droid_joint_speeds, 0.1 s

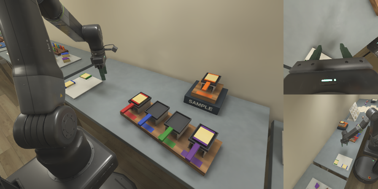R joints -39 30 97 0 53 86, 435 216 117, 0 -1 -100, -74 -67 1, 62. Torso joints 500. Base. Camera 26 -385 512, 60 50 -62, 60 -80 -5

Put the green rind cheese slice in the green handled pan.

[-0.36, 0.25, -0.43, -0.02, 0.17, 0.99, 0.44, 0.000, 0.000, 0.000, 0.00]
